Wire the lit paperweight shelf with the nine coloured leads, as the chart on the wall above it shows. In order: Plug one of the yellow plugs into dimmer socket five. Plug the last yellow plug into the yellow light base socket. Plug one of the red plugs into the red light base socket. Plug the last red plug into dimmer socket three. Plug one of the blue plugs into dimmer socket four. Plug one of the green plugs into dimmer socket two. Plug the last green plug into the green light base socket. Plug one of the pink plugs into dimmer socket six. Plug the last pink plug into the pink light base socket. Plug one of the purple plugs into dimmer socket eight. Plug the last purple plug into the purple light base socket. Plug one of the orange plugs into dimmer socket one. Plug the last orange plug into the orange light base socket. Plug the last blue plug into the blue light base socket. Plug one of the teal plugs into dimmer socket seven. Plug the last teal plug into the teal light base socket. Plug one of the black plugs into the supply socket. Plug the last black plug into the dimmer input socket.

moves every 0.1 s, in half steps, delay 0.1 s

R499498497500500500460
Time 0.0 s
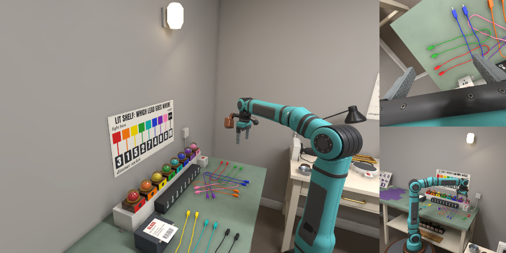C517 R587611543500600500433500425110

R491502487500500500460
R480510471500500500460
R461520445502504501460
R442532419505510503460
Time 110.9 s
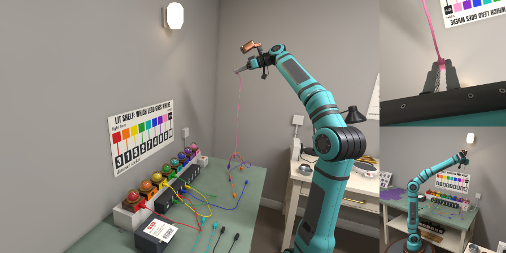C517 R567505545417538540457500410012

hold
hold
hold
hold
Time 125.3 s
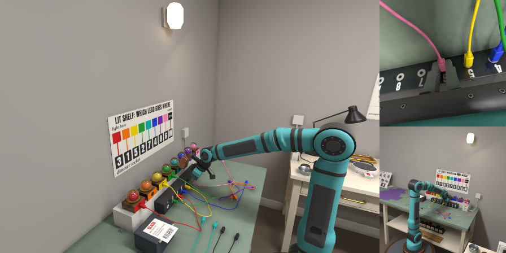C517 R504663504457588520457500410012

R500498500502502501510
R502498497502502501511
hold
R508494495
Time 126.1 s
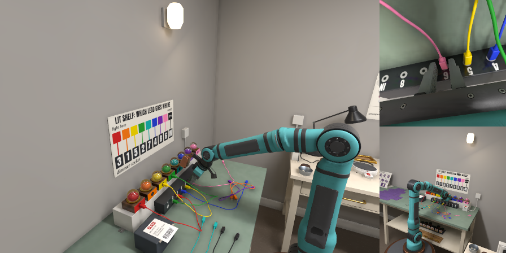C517 R507660504457588522456501410023

R588464581498530499500
R594478606498540499500
R594490621498548499500
R593496627499554497500
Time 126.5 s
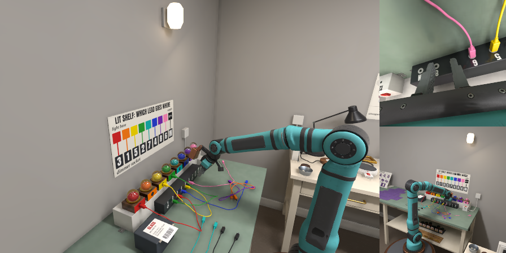C517 R523654520462588528439499421030

R592496628499558497500
R592498628499562497500
R593498629499564497500
R593498629499564497500
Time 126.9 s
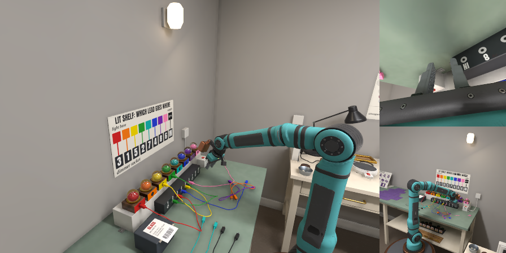C517 R538654541474589538416499446030

R593498629499560497500
R592498628499556497500
R589498625499550497500
R585500617501544498500
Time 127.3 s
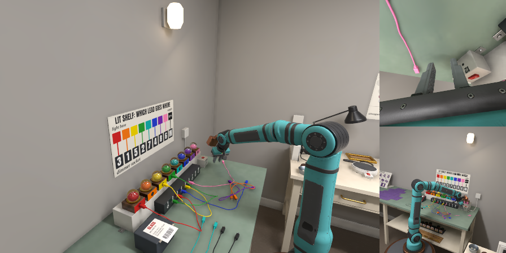C517 R553654563488590542403499475030

R574504601501532498500
R561508583501522498500
R542516557501512498500
R525518535
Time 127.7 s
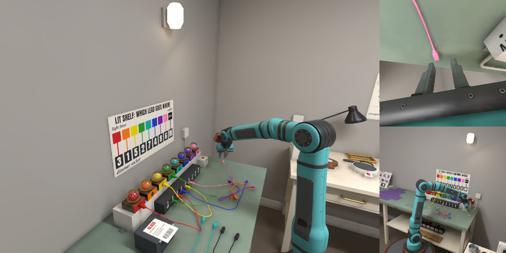C517 R563656578495590543400499490030

R513516517
hold
hold
hold
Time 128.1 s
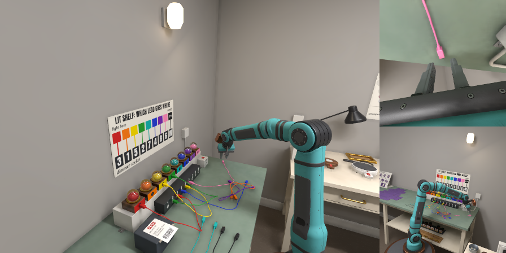C517 R565658580496590544400500491030

hold
hold
hold
R498496496
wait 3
R501510503
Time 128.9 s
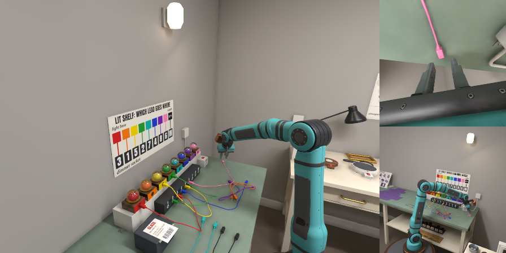C517 R565658580496590544400500491030

R502526508500502500500
R504540509
R504546509
R504540505
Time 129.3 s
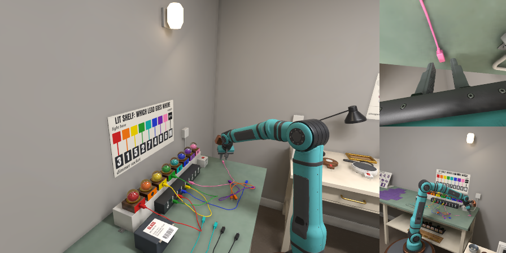C517 R565663582496590544400500492030

R502530501
R501516498
hold
hold
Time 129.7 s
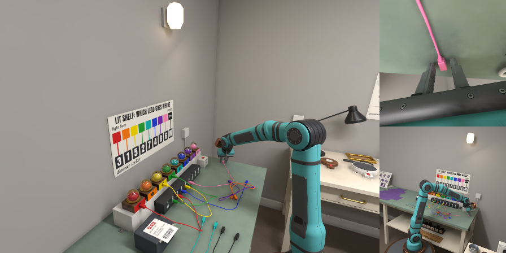C517 R565668582496590544400500492030

R501498498500500500470
hold
R499496497
R499496497
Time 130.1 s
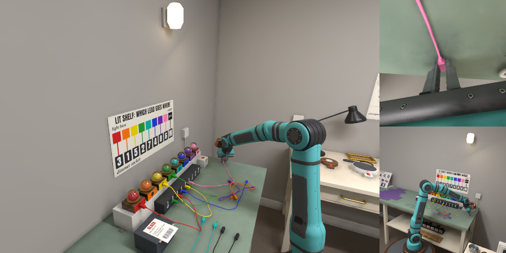C517 R565668582496590544400500492012

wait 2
R499476497
R498452496500498500500
R496418495500488500500
R494392494500474500500
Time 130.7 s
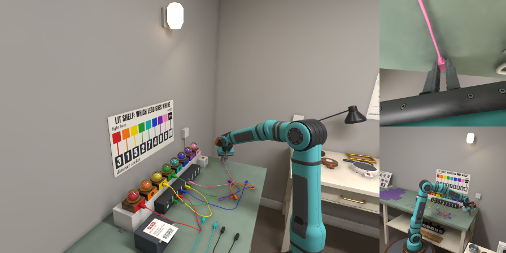C517 R565664582496590543400500491012

R486370491500454500500
R475364487500438500500
R449374473500426500500
R421396457502418501500
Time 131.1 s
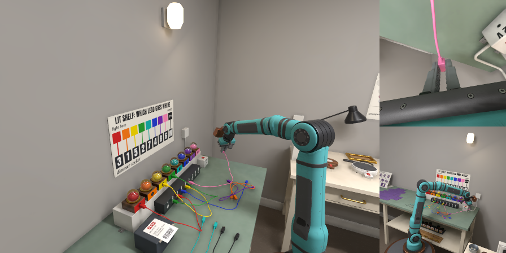C517 R562643581485590541406500466012

R392434442502416501500
R378468435499416502500
R375500440499424502500
R376524453499434502500
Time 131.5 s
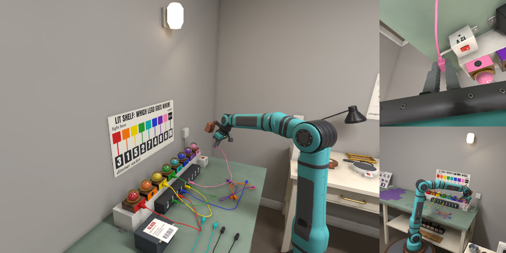C517 R543633571467590529436501423012

R395542472499450502500
R418550488499466502500
R443546500
R465538504
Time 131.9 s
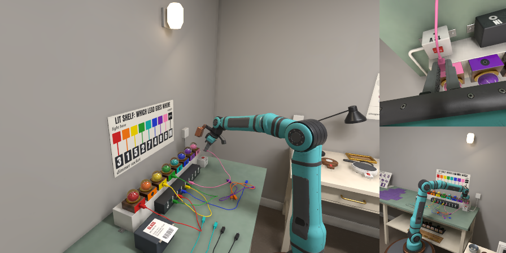C517 R529639568461590520455501411012

R482522503
hold
hold
hold
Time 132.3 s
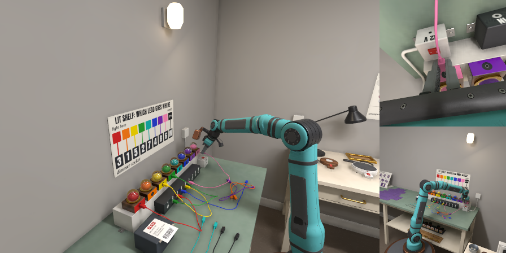C517 R525643568461590519456500410012

hold
R493498503
R489498507
R483498508
R484498507
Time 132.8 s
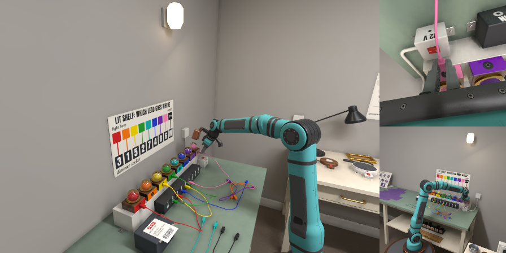C517 R524644569461590519456500410012

R484496507
R484496507
R481498507
R481498507
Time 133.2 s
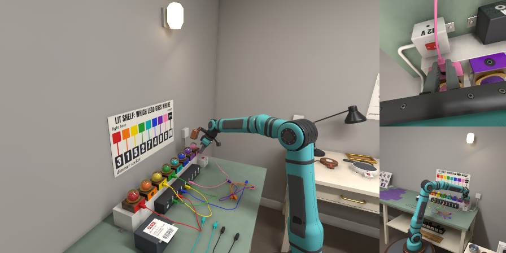C517 R521644571461590519456500410012

R484498507
hold
hold
hold
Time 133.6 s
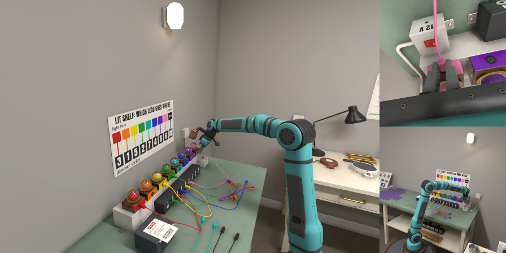C517 R520644571461590519456500410012

R498496499502500501510
R502496497502500501511
hold
R507492493
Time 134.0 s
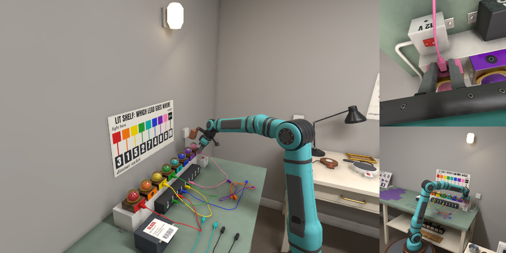C517 R520644571461590519457500410023

R515480488
R525468478500496500500
R544460449500480500500
R555466419500462500507
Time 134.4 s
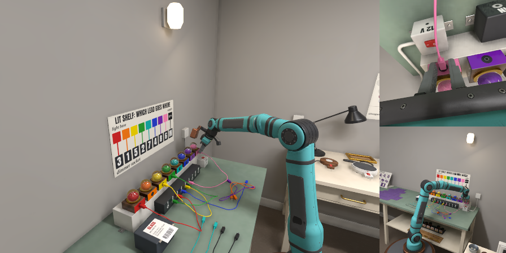C517 R522641569461590519458500409023

R561482392500438500500
R559500376501422503500
R554514376499410502500
R549520380499406502500
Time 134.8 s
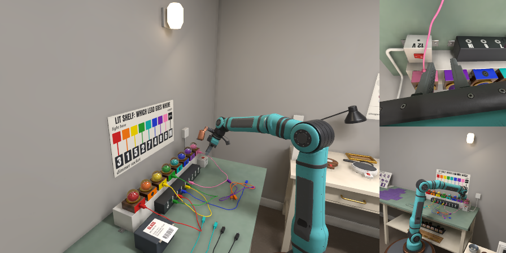C517 R532639552456590505491501400030

R545520387497406501500
R544520393497406501500
R542520396496404502500
R542520399496404502500
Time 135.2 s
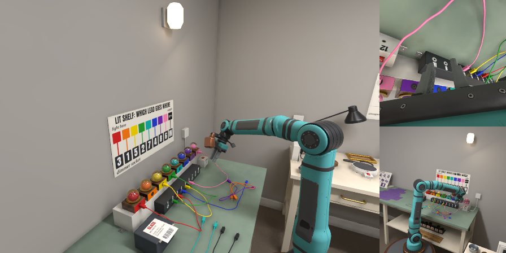C517 R541643532460589479549501413030

R542520399497404501500
R542518399496404500500
R543520397496404500500
R543520395496404500500
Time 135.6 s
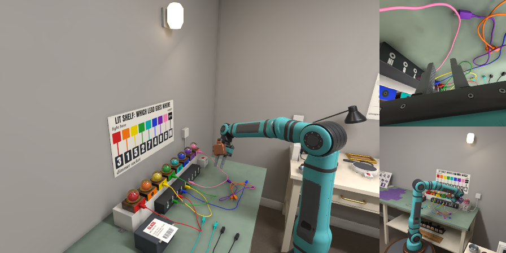C517 R548646516477589460587501451030

R546522389497406498500
R549522384497406498500
R551524381497410498500
R551526381497418498500
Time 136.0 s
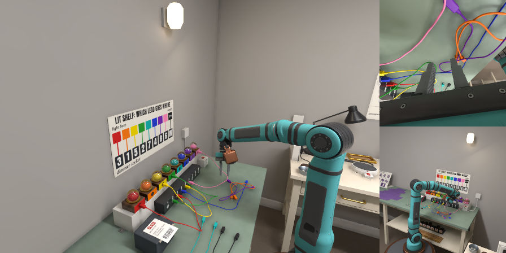C517 R554650500498588453600501496030

R546526389497434498500
R540528407497454498500
R529530435498474499500
R518528460
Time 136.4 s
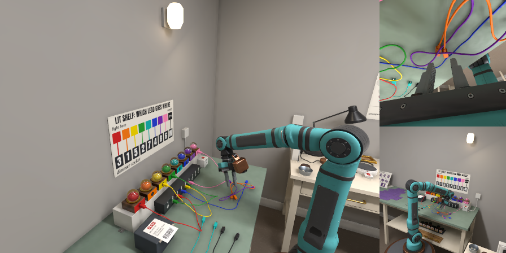C517 R562655481515588454594500533030

hold
R503508492
R502502497
hold
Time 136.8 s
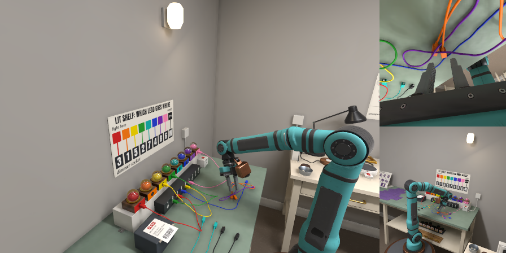C517 R563658479516588455594500534030

hold
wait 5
R516490508
R532482517500504500500
R538480522500526500500
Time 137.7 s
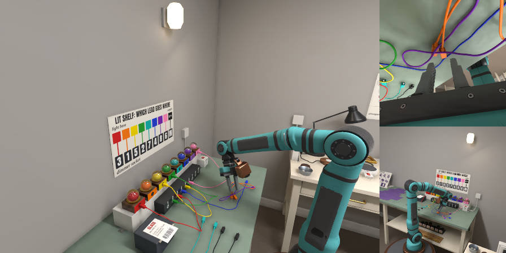C517 R564657480516588454594500534030

R536484522500552500500
R530492519501576498500
R527494517500588500500
R523496512500594500500
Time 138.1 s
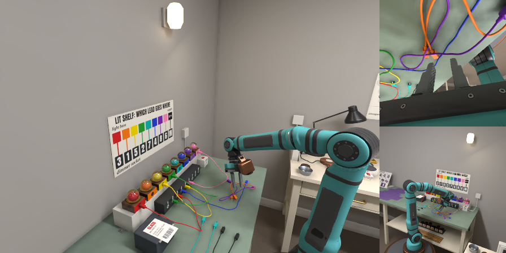C517 R570655483502587452600500505030

R521496511500596500500
R520496510500596500500
R519496512500596500500
R517496511502596501500
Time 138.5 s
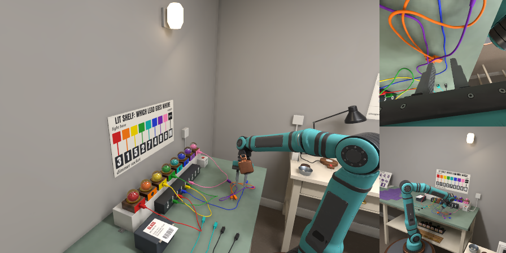C517 R573655485480587456591500458030

R517498511502596501500
R515498510502596501500
R515498510502598501500
R515498510502598501500
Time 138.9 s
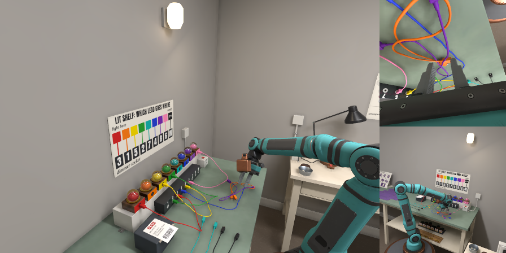C517 R576655487460587473555500416030

R517496511502598501500
R517496511502596501500
R518496509503596499500
R518498509503596499500
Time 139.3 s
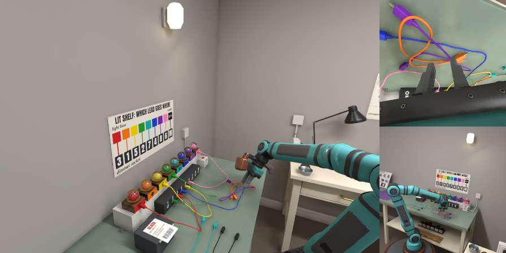C517 R578655489451587499501499400030

R518498509503596499500
R515496510502592501500
R515496510502586501500
R514496509502582501500
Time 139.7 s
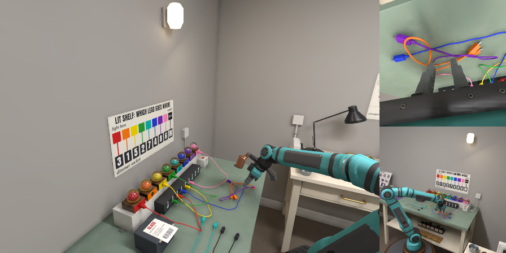C517 R581655491459588524449499414030

R514496509503578499500
R514498509503578499500
R514498511503578499500
R514498511502580501500
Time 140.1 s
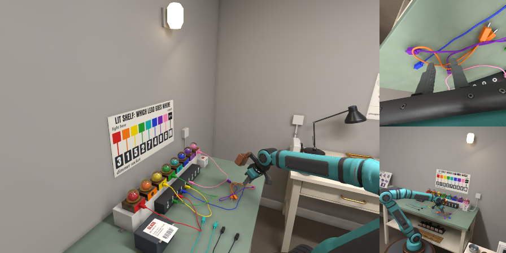C517 R583655492474588540416500446030

R516498512502584501500
R517498511502588501500
R519498512501592498500
R520498513501594498500
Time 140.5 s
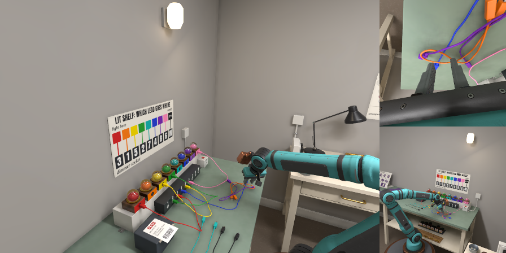C517 R586655494495588548400500491030

R522500514501594498500
R522502514500594500500
R526502514500582500500
R530506516500568500500
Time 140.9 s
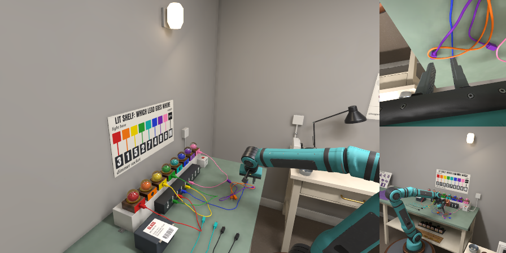C517 R590655497523587543412499548030

R529510514498546499500
R526516511
R518516509
R511510505
